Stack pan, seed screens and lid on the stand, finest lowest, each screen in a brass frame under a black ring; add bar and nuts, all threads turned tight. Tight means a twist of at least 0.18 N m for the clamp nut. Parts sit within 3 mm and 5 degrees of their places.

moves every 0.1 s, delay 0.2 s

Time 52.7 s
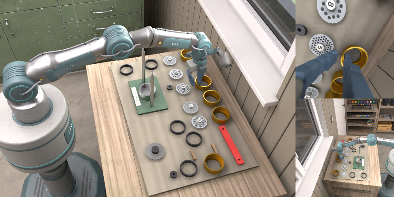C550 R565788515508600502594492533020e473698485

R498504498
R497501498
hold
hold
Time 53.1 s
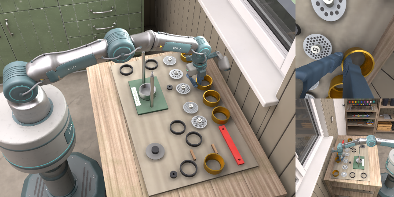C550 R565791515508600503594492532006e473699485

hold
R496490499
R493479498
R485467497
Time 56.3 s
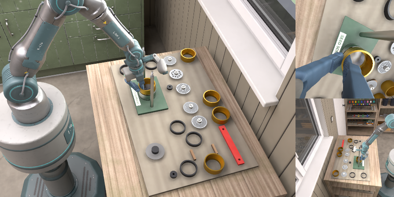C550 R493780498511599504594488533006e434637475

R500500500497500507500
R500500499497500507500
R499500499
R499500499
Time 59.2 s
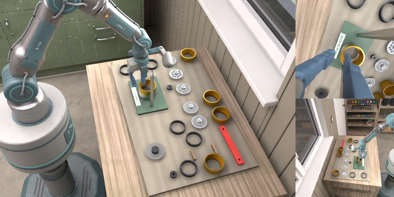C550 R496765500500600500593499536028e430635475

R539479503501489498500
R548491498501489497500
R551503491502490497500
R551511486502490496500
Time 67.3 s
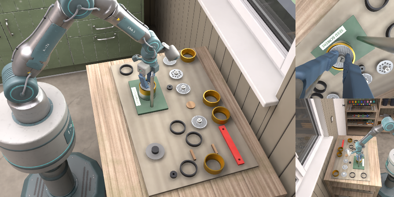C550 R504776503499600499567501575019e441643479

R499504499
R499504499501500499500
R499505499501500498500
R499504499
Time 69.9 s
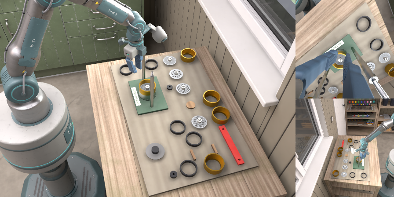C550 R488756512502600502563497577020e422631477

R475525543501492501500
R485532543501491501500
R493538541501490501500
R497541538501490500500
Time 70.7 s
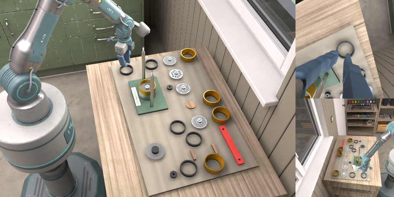C550 R475780545501600502544498590019e427642499

R500509501
R500503500
R500499499
hold
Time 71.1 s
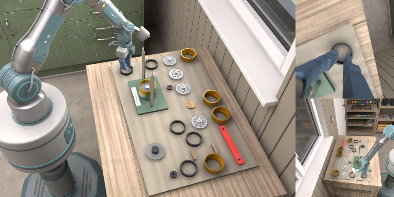C550 R475788547501600503542497591019e431648504

R499499499
R498501501
R498503503
R498505502
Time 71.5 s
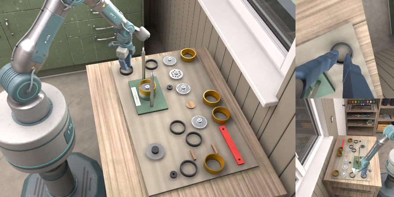C550 R475788547501600503542497591019e431648504

R499506500
R499507499
R500507500500499500518
R499504500
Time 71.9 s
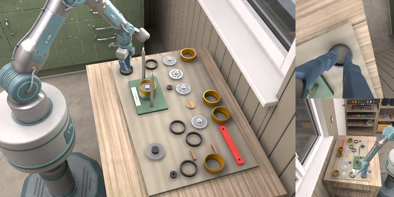C550 R475791548501600503542497591019e432650506

R499501500
R499500500
hold
hold
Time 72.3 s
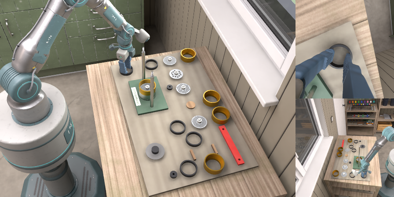C550 R475793548501600502541498591031e433651507

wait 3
R501491500
R505480499
R514470496
R525465494500498500500
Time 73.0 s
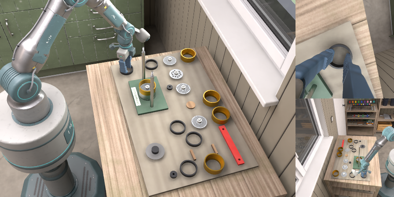C550 R476791548501600502541498591031e433651506

R537465492499497500500
R544467491498497501500
R547470488497497501500
R547470485497497501500
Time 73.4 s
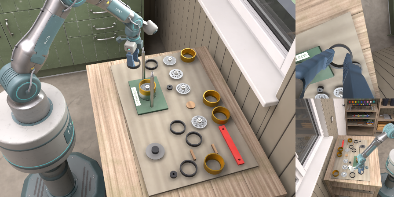C550 R488777546501600502539498592031e433647501

R545470479497497501500
R540471473497497501500
R529472463497497501500
R517474455497498500500
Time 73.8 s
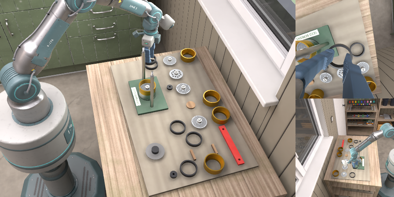C550 R507765539498600497535503594031e439650496

R502479448497500500500
R490487447497502501500
R481500452497503501500
R477512460497505500500
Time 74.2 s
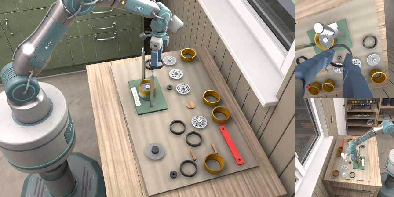C550 R513756520497600493533507594031e440646487

R479524472498506500500
R484530482499505500500
R491529491499503501500
R496520496
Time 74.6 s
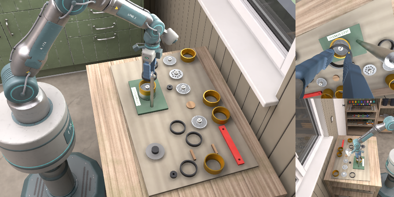C550 R504765505496600491540510591031e438641480

R499510499500501500500
hold
hold
hold
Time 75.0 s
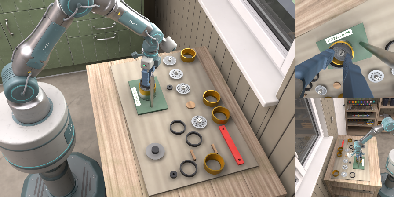C550 R503771504495599491542511590031e440643481

R499498499
R499499499
R499501499
R498503499
R498505498
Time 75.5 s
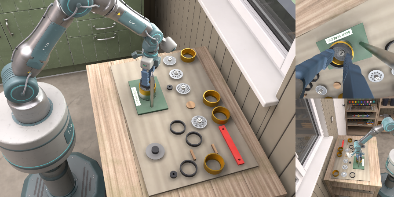C550 R503771504495599491542510590031e440643481

R498505498500500499500
R499504499
R500502501
R501502502
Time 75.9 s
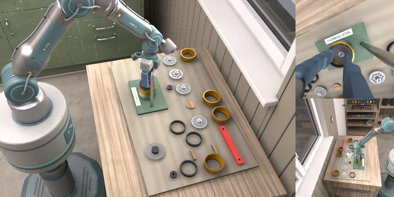C550 R503773504496599491542510590031e441644482

R500504501501500499500
R499505500502500499500
R499506499503500499500
R499507499
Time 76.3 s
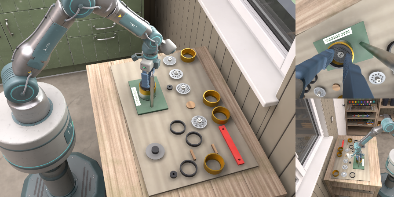C550 R503775505497600492542509590031e441645482

R499507498502500499500
R499507498503500499500
R499507498504500499500
R499507498504500499500
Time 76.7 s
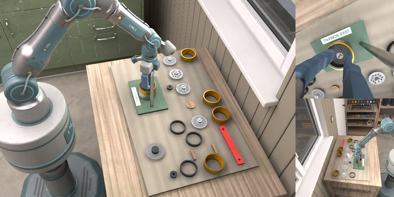C550 R504777505498600494542506591031e442645482

R499507498503500499500
R499507498502500499500
R499508498502500499500
R499508498
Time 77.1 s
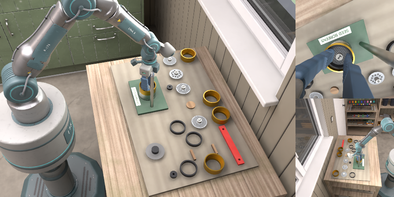C550 R504779505499600499542501591031e442645480

hold
hold
hold
hold
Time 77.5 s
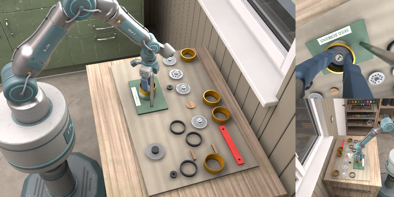C550 R504780505500600500542500591030e443645480

hold
R498502498
R497499498501500500495
R497498498
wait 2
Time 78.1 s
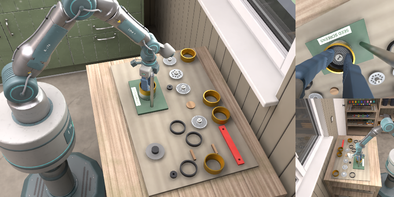C550 R503780505500600500542501591030e443645480

R499498499
R499496498
R499494498
R499490498
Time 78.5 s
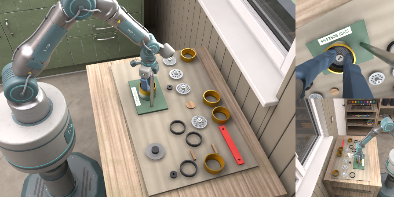C550 R503779504500600500542500591025e442644480

R499486498
R499482499
R500478499
R503475500500501500500
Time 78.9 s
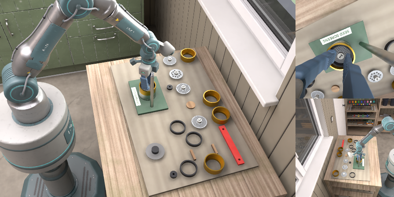C550 R503774504500600500542500591025e439642479

R510473500500502499500
R521478498501505500500
R533485495501508500495
R544494491502511499500
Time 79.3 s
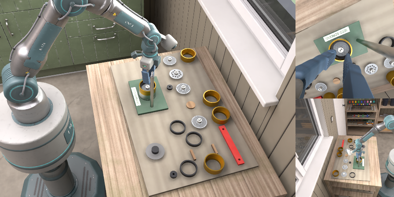C550 R506765504501600500544499590025e437640477

R549500488502514498500
R550504486502517498500
R550505487502518498500
R549507488502518497500
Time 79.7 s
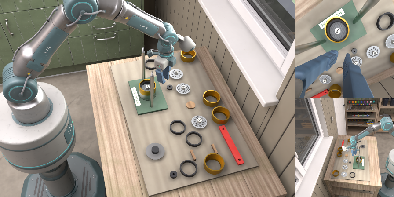C550 R527764500502600503562497579020e448648475

R548508488502518497500
R547509488502518497500
R547510488501518497500
R547513488501518497500
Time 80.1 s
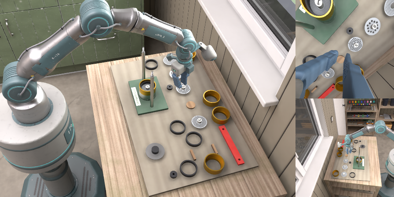C550 R548768495505600505580493560020e460662473

R546516489501518497500
R538520491501515498500
R529522493500511498500
R517520496500506498500
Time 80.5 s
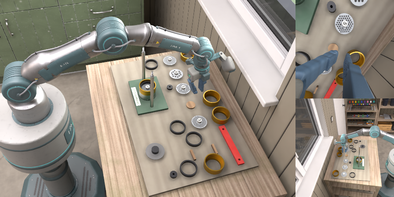C550 R565774491508600504591491540020e468676471

R507516499
R501508500500501499500
hold
hold
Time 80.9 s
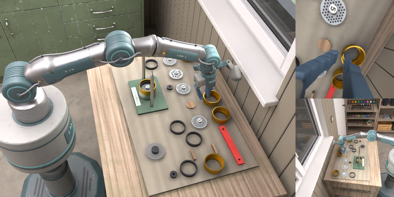C550 R571782489509600503594490533020e474691471

hold
hold
hold
R498499500
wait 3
R499508499
R500518500
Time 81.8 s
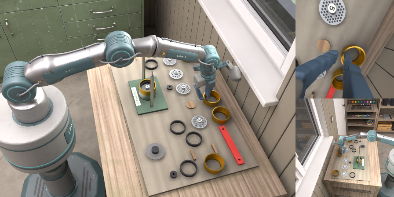C550 R572782490510599503594490533020e474692471

R500521500
R500516500500500500480
R499508499
R498504499
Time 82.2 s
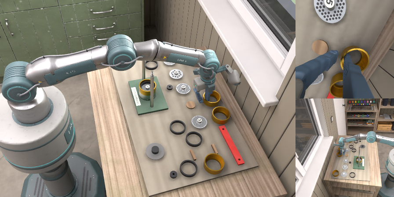C550 R572790490509600503594490533020e476697471

R497500499
hold
R497499499
hold
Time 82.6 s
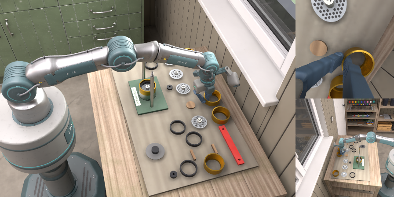C550 R572791490509600503594490533006e476698471

hold
R496489499
R493479500
R484468502
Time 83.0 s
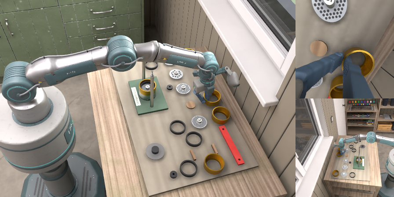C550 R572791490509600503594490533006e476697471

R473465505
R462463507500501500500
R454466508500501500500
R450469509500501500500
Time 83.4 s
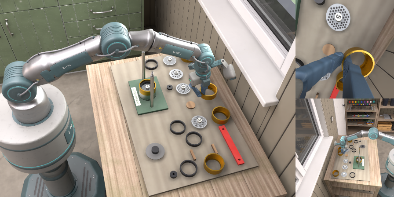C550 R562777492510599503594489532006e468676472

R449471510500501500500
R449473509
R448474509500501500500
R448476507
